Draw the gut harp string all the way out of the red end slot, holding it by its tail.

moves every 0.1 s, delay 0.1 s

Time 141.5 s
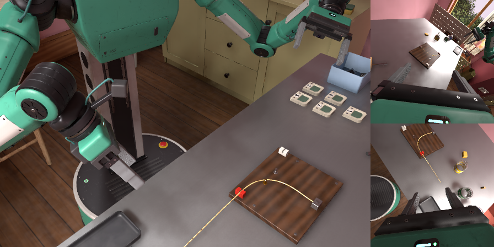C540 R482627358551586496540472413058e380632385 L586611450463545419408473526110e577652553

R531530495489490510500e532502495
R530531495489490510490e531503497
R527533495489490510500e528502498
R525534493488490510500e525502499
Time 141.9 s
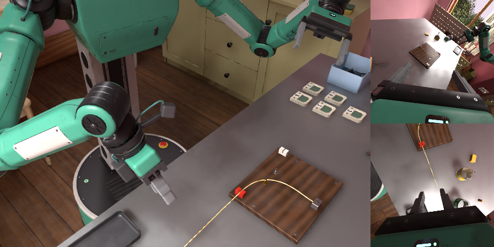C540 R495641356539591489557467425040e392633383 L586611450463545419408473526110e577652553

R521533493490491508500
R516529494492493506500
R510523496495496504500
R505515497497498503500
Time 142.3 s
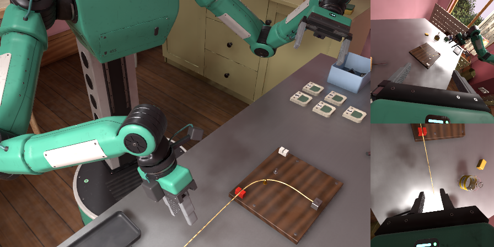C540 R501651354533593483566465433040e399634384 L586611450463545419408473527110e576652553

R502508499
R500502500
hold
hold
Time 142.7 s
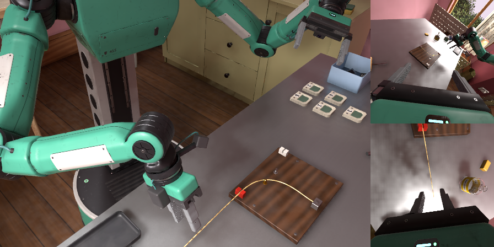C540 R502654353531593483567465434040e400634384 L586611450463545419408473527110e576652553

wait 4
R498498501
hold
hold
R500501500500499500492
R503508499
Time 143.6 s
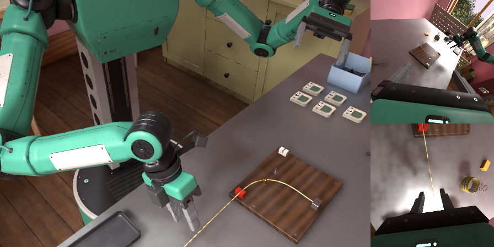C540 R502653353531593483567465434040e399634384 L586611450463545419408473527110e576652553

R506515499500500499488
R507520498
R507520497500500500491
R505516498
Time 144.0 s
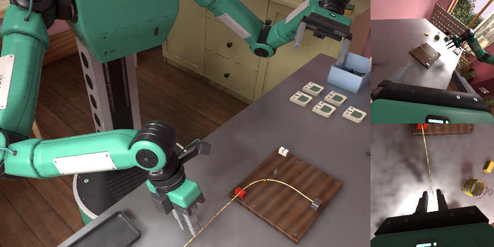C540 R504660352532593483567465434013e401636385 L586611450463545419408473527110e576652553

R503510499
R501504500
R500501500
hold
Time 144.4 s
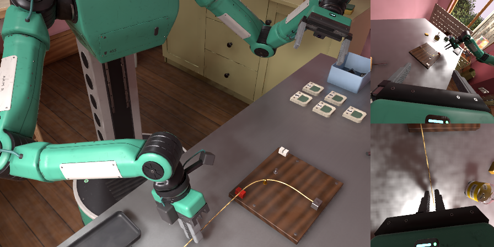C540 R506664352532593483567465434013e402637386 L586611450463545419408473527110e576652553

R499499501499500499487
hold
R499499500500500500500
hold
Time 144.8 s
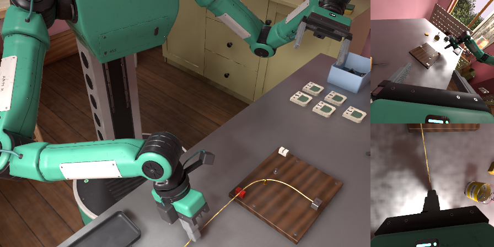C540 R506664352532593482567464435000e402637386 L586611450463545419408473527110e576652553

hold
hold
R499494501
R499487501
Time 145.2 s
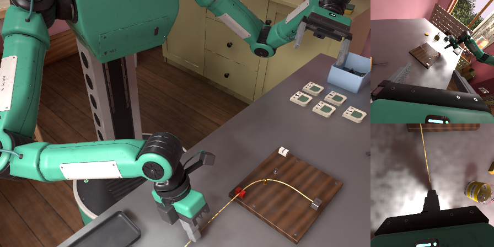C540 R506663352532593483567465434000e402637385 L586611450463545419408473527110e577652553

R500476502e506494497
R501468503e509491495
R504464505e511488493
R505466506e512487493
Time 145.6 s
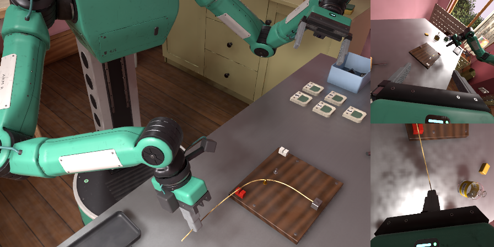C540 R507652353532593483567465434000e404633383 L586611450463545418408473527110e576652553

R504473505e511490495
R502482503
R500492502 L499499500
hold
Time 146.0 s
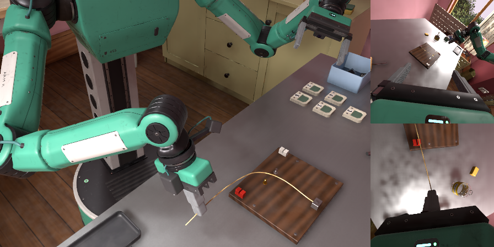C540 R508644354532593483567465435000e407630382 L586611450463545419408473527110e577652553

hold
hold
R497499506500502500500
R495499512500506500500
R492499523500510500500
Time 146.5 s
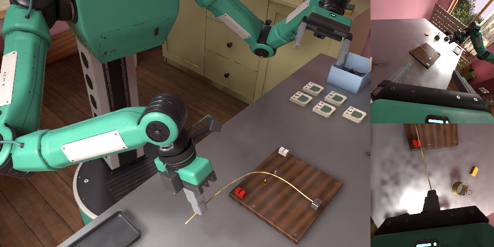C540 R508644356531593482566465433000e407631382 L586611450463545419408473527110e577652553

R489500531501514500500
R490500538501517500500e498504502
R492499539501518500500e499494497
R494499540501519501500e500487493
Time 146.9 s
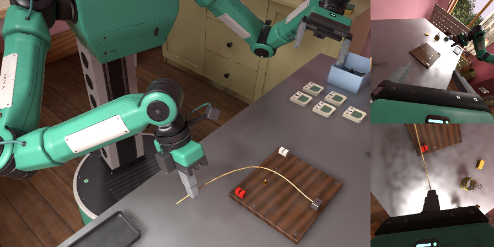C540 R504644369527593477550466420000e405632383 L586611450463545419408473527110e577652553

R495501540501519501500e506485493
R498503541501518500500e512486494
R500506540501518500500e515487495
R499515536501517500500e514485495
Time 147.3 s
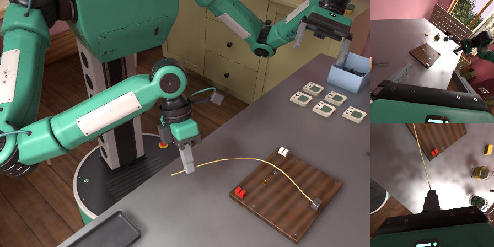C540 R503645386520594471527467410000e409626380 L586611450463545419408473527110e577652553

R497526529501514500500e508485495
R495535518501509500500e498491496
R494537507e493502500
R495529501
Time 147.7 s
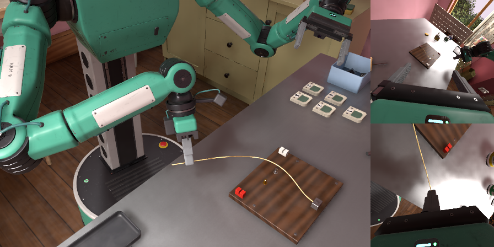C540 R503657396514594469511468406000e410623379 L586611450463545418408473527110e577652553

R497518500
R499507500
hold
hold
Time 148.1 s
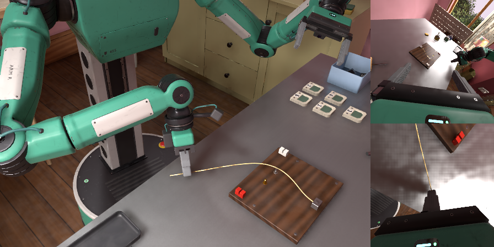C540 R502664396514594470511468406000e408625379 L586611450463545418408473527110e577652553

R499499501
R499499501500500500524
hold
R499499500
hold
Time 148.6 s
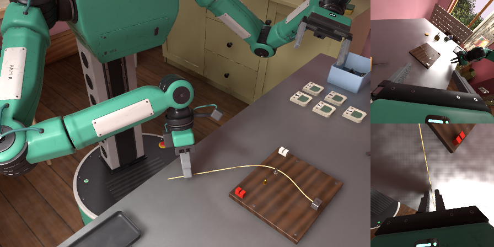C540 R502664396514594470511468406024e408625379 L586611450463545419408473527110e577652553

R499498500500500500516
R498494501
R498488503500500499520
R498476504e504487495
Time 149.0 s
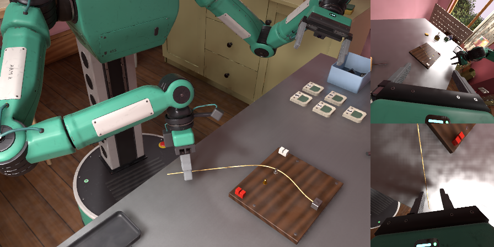C540 R502662396514594470511468406050e408624379 L586611450463545419408473527110e577652553

R497465505e506472490
R496456507e508459487
R496454507e506450486
R496464506e504454489
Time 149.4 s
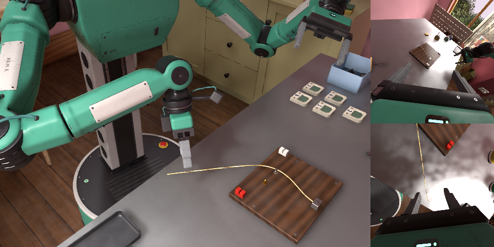C540 R501648399515594469511468406060e411609374 L586611450463545419408473527110e577652553

R497476503
R498489502
R499496501
hold
